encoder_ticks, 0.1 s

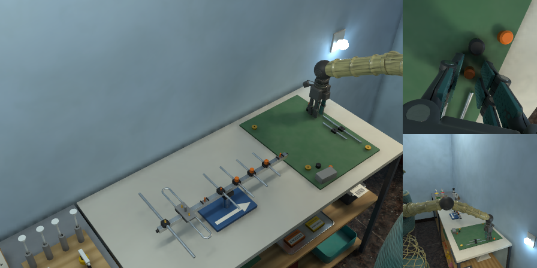R joints 120 49 20 68 -49 -59 6, 807 -678 830, 0 0 -100, -20 -98 0, 30. Torso joints 596. Base. Camera 51 966 2231, 50 -55 -67, -74 -67 0
3413,2611,2273,2819,1488,1373,2113,30,596,0,0,2048

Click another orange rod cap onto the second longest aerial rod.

3412,2611,2272,2820,1488,1376,2114,30,596,0,0,2048
